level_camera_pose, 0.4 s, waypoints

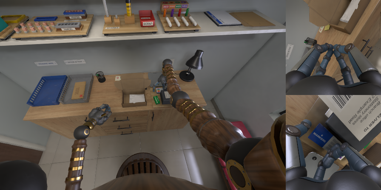R 210 890 683, 1 97 -24, -100 0 -6, 177, tips 0 -100 179, -22 0 115, 0 97 179, 17 0 151. L -287 785 421, 22 50 84, 95 7 -29, 7, tips 0 14 179, 13 0 179, 0 -13 180, -13 0 180. Base. Head -5 55. Camera 1755, 0 82 57, 100 0 0
R552723421501597476400500494177t500500500i500500500m500500500r500500500 L428696355522550584595507471007t500500500i500500500m500500500r500500500 B500500500 E500500

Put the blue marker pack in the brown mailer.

R553724421502595469400500494177i502501506r504500495 L428696355522550584595507471005t500499500i500500499m500500499r501500500
